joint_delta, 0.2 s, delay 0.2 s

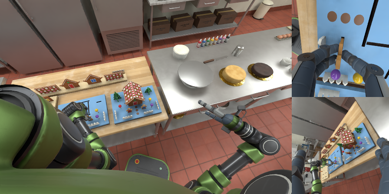R joints 38 -12 128 112 -101 92, 417 -191 1269, 57 74 -36, 22 -56 -80, 126, tips 0 -75 146, 12 74 147, -12 74 147. L joints 56 -7 102 14 -62 155, 313 527 932, -8 -4 -100, 83 55 -9, 1, tips 0 9 145, 12 -9 147, -12 -10 146. Torso joints 805. Base. Camera 97 18 1795, 50 13 -86, 26 -97 0

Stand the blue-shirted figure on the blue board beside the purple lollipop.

Rt500500500 L502501495502503497499t500484492i500514494m500513494 B500500500
